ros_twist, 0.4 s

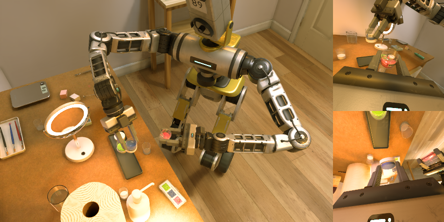R 549 -84 895, 20 49 -85, -93 37 0, 39. L 447 -4 866, 34 -94 0, -94 -34 0, 40. Base. Camera 992 304 1706, -59 -32 -75, -48 88 0

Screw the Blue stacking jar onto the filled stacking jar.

right_twist: {linear: {x: 0.007, y: -0.001, z: -0.047}, angular: {x: 0.16, y: -0.09, z: -0.68}}
right_gripper: {position: 0.029}
left_twist: {linear: {x: 0.000, y: 0.000, z: 0.000}, angular: {x: 0.00, y: 0.00, z: 0.00}}
left_gripper: {position: 0.030}
cmd_vel: {linear: {x: 0.000, y: 0.000}, angular: {z: 0.000}}
